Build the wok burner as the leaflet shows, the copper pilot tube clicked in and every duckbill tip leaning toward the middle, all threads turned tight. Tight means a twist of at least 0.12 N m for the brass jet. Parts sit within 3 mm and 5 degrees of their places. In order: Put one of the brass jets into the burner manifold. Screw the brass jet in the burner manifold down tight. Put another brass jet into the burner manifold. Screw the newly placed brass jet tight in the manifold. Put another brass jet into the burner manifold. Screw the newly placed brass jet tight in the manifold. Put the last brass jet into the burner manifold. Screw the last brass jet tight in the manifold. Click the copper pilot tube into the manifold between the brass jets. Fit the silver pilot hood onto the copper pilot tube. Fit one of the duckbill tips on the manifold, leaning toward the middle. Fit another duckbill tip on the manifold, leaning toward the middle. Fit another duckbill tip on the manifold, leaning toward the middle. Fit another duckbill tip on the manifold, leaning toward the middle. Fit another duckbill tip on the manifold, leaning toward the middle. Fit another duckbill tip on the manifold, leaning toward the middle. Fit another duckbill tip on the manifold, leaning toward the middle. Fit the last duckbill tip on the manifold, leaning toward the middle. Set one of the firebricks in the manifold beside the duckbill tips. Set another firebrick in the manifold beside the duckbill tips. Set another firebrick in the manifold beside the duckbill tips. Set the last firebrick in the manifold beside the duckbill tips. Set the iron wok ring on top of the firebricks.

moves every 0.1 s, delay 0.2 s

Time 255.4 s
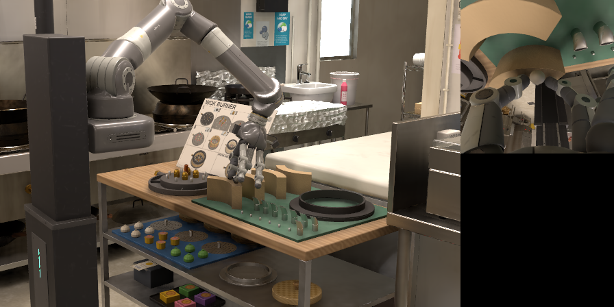C512 R506631779460590485534500406026t500474675i530620661m500524678r470621661e456505802

R503502501496501518500i500503497r500503497
R502501500498501511500
hold
Ri500505496r500505496
R500500500500500500500
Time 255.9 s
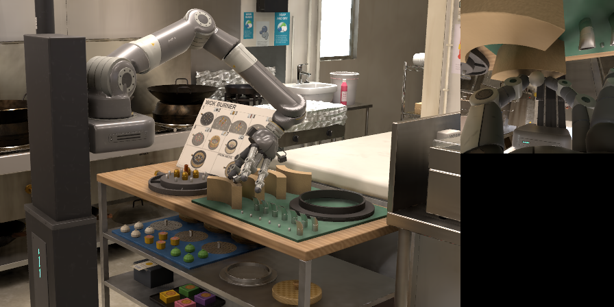C512 R507632779436574480533502405027t500474675i530621661m500524678r470621661e474518797

hold
R500501500i500501499r500501499
R499502500t500503500m500496500
Rt500504500
R500501500m500496500
